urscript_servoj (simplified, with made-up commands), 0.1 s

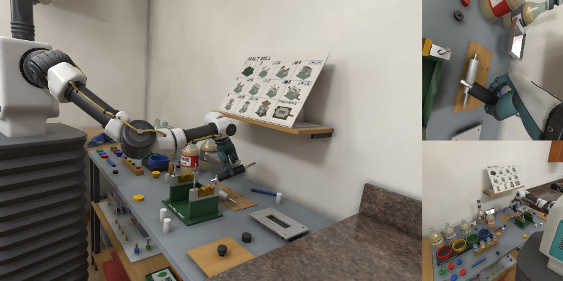R joints 30 47 65 -134 71 109, 533 -515 124, 8 -54 -84, 74 60 -31, 25, tips 15 26 124, 25 66 125, 7 66 125, -10 42 56, -22 42 51. Torso joints 417. Base. Camera -306 -1077 471, 76 61 -22, 64 -76 8
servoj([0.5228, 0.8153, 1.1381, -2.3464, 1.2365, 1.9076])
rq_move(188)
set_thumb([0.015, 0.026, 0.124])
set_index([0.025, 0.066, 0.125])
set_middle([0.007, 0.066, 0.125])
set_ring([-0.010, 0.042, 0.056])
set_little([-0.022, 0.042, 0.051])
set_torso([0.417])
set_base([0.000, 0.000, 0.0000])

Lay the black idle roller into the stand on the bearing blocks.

servoj([0.4808, 0.8662, 1.2484, -2.2951, 1.3358, 1.6494])
rq_move(227)
set_thumb([0.018, 0.058, 0.112])
set_index([0.022, 0.048, 0.119])
set_middle([0.006, 0.051, 0.119])
set_base([0.000, 0.000, 0.0003])
